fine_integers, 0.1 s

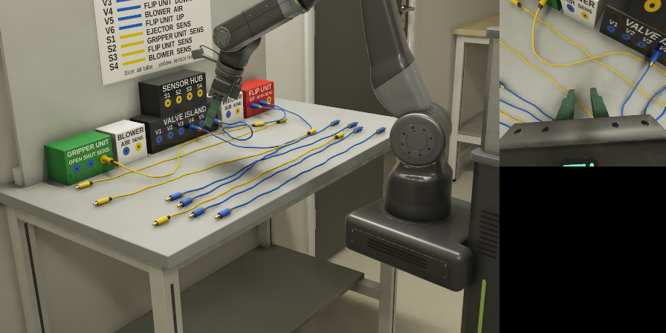R 554 185 113, 30 26 -92, 66 -75 1, 25. Base. Camera -733 1213 589, 70 -63 -35, -68 -73 -4
55409,18520,11315,-27542,-10498,-5746,2550,0,0,0

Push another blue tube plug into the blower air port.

52505,21606,11347,-26271,-12568,-5480,2550,3,-1,-1
